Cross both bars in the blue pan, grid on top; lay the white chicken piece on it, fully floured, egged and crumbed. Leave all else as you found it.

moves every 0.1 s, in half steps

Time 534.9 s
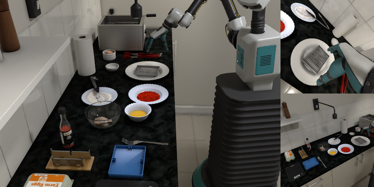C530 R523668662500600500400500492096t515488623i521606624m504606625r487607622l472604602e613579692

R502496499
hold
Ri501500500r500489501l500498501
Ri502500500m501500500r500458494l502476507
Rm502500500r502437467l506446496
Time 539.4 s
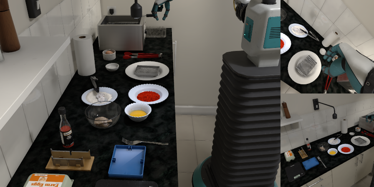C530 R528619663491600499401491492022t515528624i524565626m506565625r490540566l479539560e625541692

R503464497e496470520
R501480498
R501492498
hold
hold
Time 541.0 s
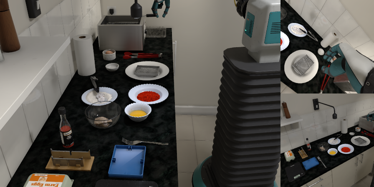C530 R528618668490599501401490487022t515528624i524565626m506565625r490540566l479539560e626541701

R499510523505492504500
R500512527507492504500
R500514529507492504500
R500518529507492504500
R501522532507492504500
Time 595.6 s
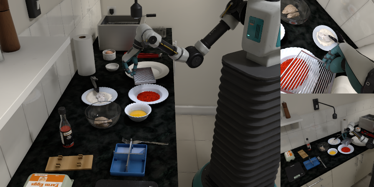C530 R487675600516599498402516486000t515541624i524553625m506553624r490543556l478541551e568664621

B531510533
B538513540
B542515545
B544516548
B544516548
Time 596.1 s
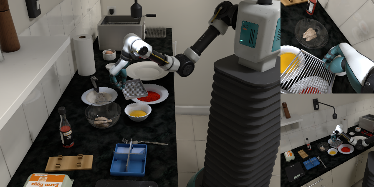C530 R473676560516599501405516472000t515541624i524553626m506553624r490543556l478541551e551664594

B542515546
B539514543
B534512538
B528509530
B520506521
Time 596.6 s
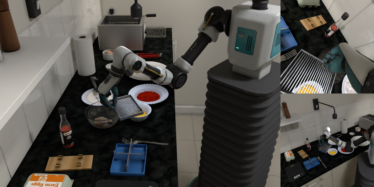C530 R466676520516599504410516459000t515541624i524553626m506553624r490543556l478541551e539664565

B510503511
hold
hold
hold
Rm499488494
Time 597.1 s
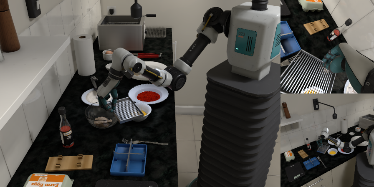C530 R466675516516599504411516457000t515541624i524553625m506553624r490543556l478541551e537665562

hold
hold
Rm503489495
hold
hold
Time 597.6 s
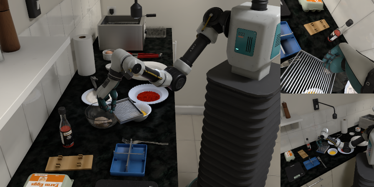C530 R466676515516599504411516457000t515541624i524553625m507554625r490543556l478541551e537664561

Rt504534482m498486492
hold
R505496491500506500500
R508496475501514502500
R515498452501530502500
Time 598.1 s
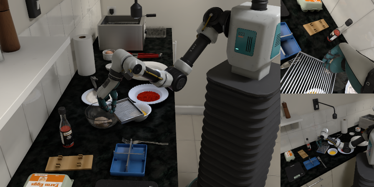C530 R466676513516599503409516461000t515541624i524552625m509553625r490543556l478541551e538664559

R520500429503544505500
R528502414502554507500i496485493m496485492
R536502409504556507500
R536502423503546505500
R527502445501530504500t506534481m499486492
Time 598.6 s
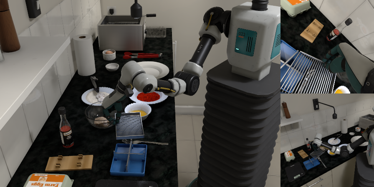C530 R472677494512599500401512501000t514541624i524552625m505553625r490543556l478541551e550658538

R515500471501518502500
R507498490
R504496499500502500500
hold
hold
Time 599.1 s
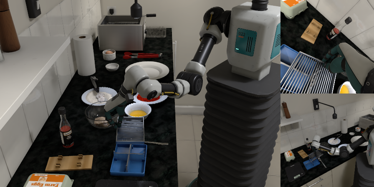C530 R474678490510599499401510509000t514541624i524552625m508554625r490543556l478541551e552657535

R502502486496502499500
R500512471495504496500
R500522452493508496500t506534482i496486494m497485492
R498528443491510495500
R499532441489512497500
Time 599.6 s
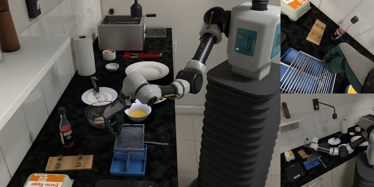C530 R473682482513599494402514514000t515541624i523552626m509553625r490543556l478541551e551653531

R498530451490510497500i497485493m496484491
R501526469494506498500
R502522488i496487493
R503516497498500499500t507535481i494491496m500486493
R504510501
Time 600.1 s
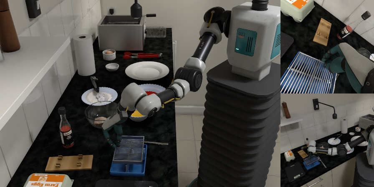C530 R473690474514598490403516518000t513541624i526552625m505554625r490543556l478541551e550649529

R504506501i494488495
R504506501t507534482i495485493m498485491
R502506499
R502504501
hold
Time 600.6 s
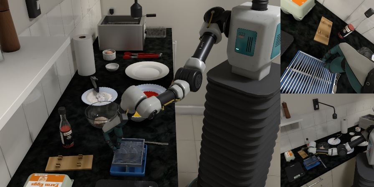C530 R473692474514598489403516517000t514541624i526552625m506554625r490543556l478541551e550649529

Ri495487494m499486492
hold
Ri494488494m500487493
Rt507535481m503489495
Rt504519492i497494497m502494497
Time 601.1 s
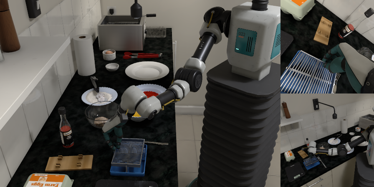C530 R473692475514598489403516517000t514541624i524553625m503554625r490543556l478541551e550650529

Rt500499500i502498499m499499499
Rt500497500i502500500m498501499
Rt500496500i502503500m499503500
R504496499t501492499i502511500m500510500r500499502l500499502
Ri500509500m501510501r500496503l500499504
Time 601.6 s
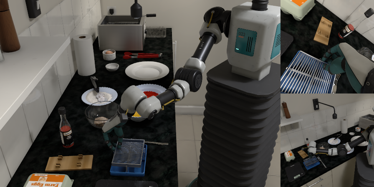C530 R473692474514598489403516517008t515535624i527557625m502559625r490543556l478541552e550650529

Rt500495500i498506500m502504501r500499505l500499503
Rt500499500i497501500m503499500r500499503l501498503
Rr500501505l501498503
Rt500501500i498500500m502499500l501499503
Ri499500500
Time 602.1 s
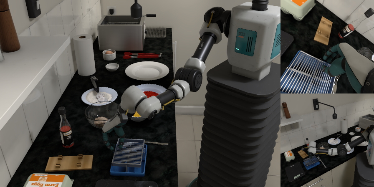C530 R473692474514598489403516517017t515531624i524563625m505562625r490541563l479538557e550649529

Rr500500502l500500502
hold
R502494501r500499501
R502482501r500499501
R502464501
R504436501
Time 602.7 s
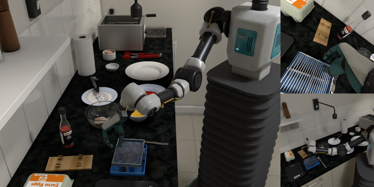C530 R472688474514598489403516517016t515531624i524563625m506562625r490540566l478538559e549649529

R502418507
R486424538503496503500
R471450575510492503500
R458478604513490504500
R454494616513490504500
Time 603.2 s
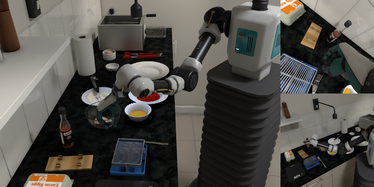C530 R466676490512599496402513513016t515531624i524563625m506562625r490540566l478538559e546651533

R457504623515488505500
R462504620515488505500
R466502619517486505500
R469502622517486507500
R473500615517486507500
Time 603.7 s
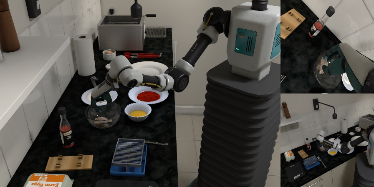C530 R456678521507599510400507503016t515531624i524563625m506562625r490540566l478538559e539661552

R478500608515486505500
R484500581513488504500
R493500550510494503500
R499498523
hold
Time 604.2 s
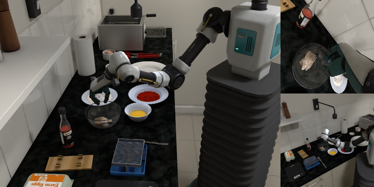C530 R453678536504598518400505497016t515531624i524563625m506562625r490540566l478538559e536665565

hold
hold
R502496501
R502496501500498500500
hold
Rt500495501i500506502m500497498
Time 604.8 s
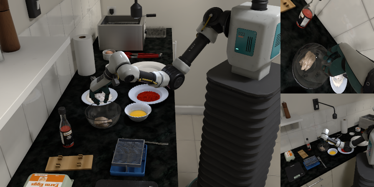C530 R453678536504598519400505496016t515531624i524563625m506562625r490540566l478538559e536665566

Rt500482503i498520503m499486485
Rt500469501i497531501m499480467
Rt500465498i494533497m500489460
Rt500474496i494523495m501498470
Ri495511497m501500484
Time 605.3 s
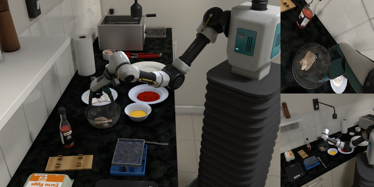C530 R453678536504598519400505496065t515493624i518602625m506544581r490540566l478538559e536665566

Rm501499493
hold
hold
R503496503t500502501i499499501
R500496515502498501500t500517502i499489502
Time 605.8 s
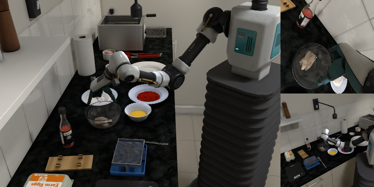C530 R453678536504598519400505496070t515489623i515605624m506543574r490540566l478538559e536665566

R496498532506496502500i499489502
R492500562511490505500i500489500
R487502590517484507500t500508499
R485506612520480508500t500510499i500497498
R482508620523478507500t500510500i500492499
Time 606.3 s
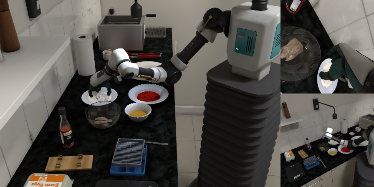C530 R449680557497595531401502485040t515511624i515589625m506543574r490540566l478538559e535667582

R484512616525478508500t500505500i500488500
R484512602524480509500t500503500i500494500
R488512576519484508500t500502500i500495500
R492508548513488504500t501507499i501492499m500500499r500500499l501501500
R496502522t500501500i500498500m499500500r499500500
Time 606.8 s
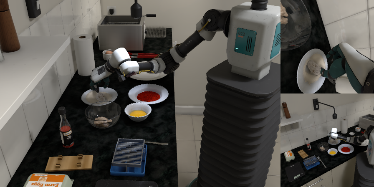C530 R445683577487588545404500471025t515519624i515575625m506543574r490540566l479539559e535665608

Rr500500501
Rr500500501
hold
Rm501500500
hold
R502498501t500498500i500501500
R503510503501500502500
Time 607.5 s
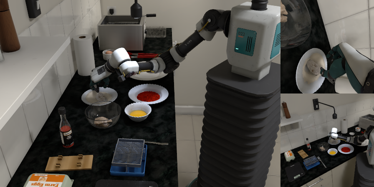C530 R445683578487588545404500471029t515516624i515578625m507543574r490540566l479539559e535664609

R503524509i500501500
R504542514504500501500
R504554520506502502500
R505554518506502502500
R504546516506500502500
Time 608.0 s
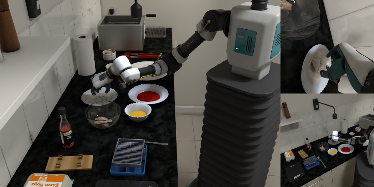C530 R445694581486587548404500472031t515515624i515578625m507543574r490540566l479539559e540667610

R501534511
R502530509
R500522506
R501518504
R501510502
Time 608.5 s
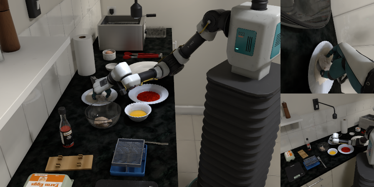C530 R445701584485586549404500471031t515515624i515578625m507543574r490540566l479539559e542669611

hold
hold
hold
hold
R500498500
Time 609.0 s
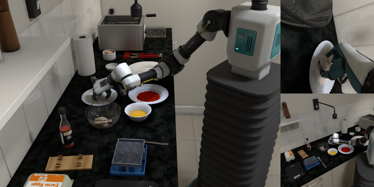C530 R445702584485586549404500471031t515515624i515578625m507543574r490540566l479539559e542669611

Rt501500500
hold
hold
Ri500501500
hold
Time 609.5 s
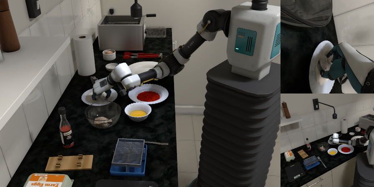C530 R445702584485586549404500471031t515515624i515578625m507543574r490540566l479539559e542669611

hold
hold
hold
hold
hold
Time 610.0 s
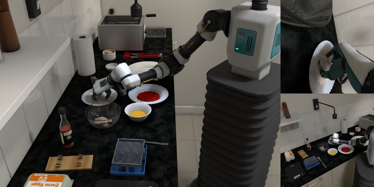C530 R445702584485586549404500471031t515515624i515579625m507543574r490540566l479539559e542669611

Rt501510500i500491500
Rt500512500i500488500
R501498498t500512500i500488500
Rt501501500i501497500
Rt501506499i501492499m500500498r500500498l500500498
